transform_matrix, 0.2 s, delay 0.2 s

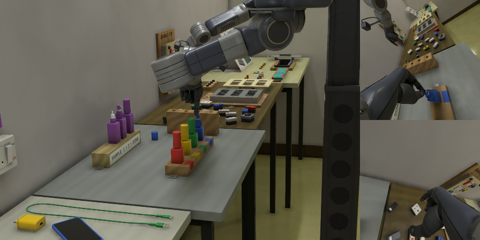R 538 -371 171, 0 0 -100, 88 -48 0, 47, tips 15 4 124, 15 89 125, 6 43 74, -10 40 66, -22 39 60. L 372 -40 137, 0 -1 -100, -35 94 -1, 0, tips 12 -44 124, 17 -52 125, 7 -44 65, -10 -41 57, -21 -40 52. Base. Camera -116 1641 576, 30 -92 -26, -95 -30 -4
right matrix: 0.478 0.878 0.005 0.538 0.878 -0.478 0.005 -0.371 0.006 0.002 -1.000 0.171; gripper: 0.047; thumb: 0.015 0.004 0.124; index: 0.015 0.089 0.125; middle: 0.006 0.043 0.074; ring: -0.010 0.040 0.066; little: -0.022 0.039 0.060
left matrix: -0.936 -0.352 0.002 0.372 -0.352 0.936 -0.013 -0.040 0.003 -0.013 -1.000 0.137; gripper: 0.000; thumb: 0.012 -0.044 0.124; index: 0.017 -0.052 0.125; middle: 0.007 -0.044 0.065; ring: -0.010 -0.041 0.057; little: -0.021 -0.040 0.052
base: 0.000 0.000 0.000

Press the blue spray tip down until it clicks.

right matrix: 0.478 0.878 0.004 0.539 0.878 -0.478 0.005 -0.371 0.006 0.001 -1.000 0.171; thumb: 0.015 0.005 0.124; middle: 0.006 0.043 0.075; little: -0.021 0.039 0.060
left matrix: -0.936 -0.352 -0.008 0.371 -0.352 0.936 -0.001 -0.038 0.007 0.002 -1.000 0.117; thumb: 0.018 -0.064 0.115; index: 0.021 -0.032 0.116; middle: 0.007 -0.045 0.063; ring: -0.010 -0.043 0.056; little: -0.021 -0.041 0.051
